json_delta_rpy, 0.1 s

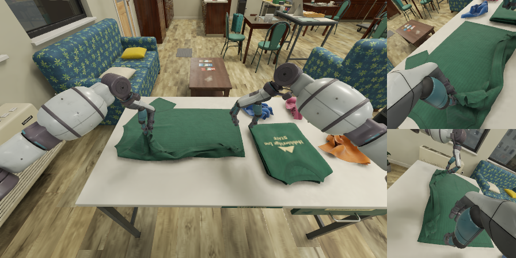R 725 -236 951, -15 -1 -99, 35 93 -6, 45, tips 22 25 154, 30 91 155, 6 91 154. L 732 225 898, -40 0 -92, -82 44 36, 0, tips 21 -47 154, 30 -65 156, 6 -62 154. Base. Head 0 45. Camera 202 0 1436, 71 0 -71, 0 -100 0

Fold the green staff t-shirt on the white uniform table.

{"left": {"position": {"x": 6.9, "y": -0.2, "z": -6.3}, "rotation": {"roll": 0.1, "pitch": 1.4, "yaw": 0.1}}}
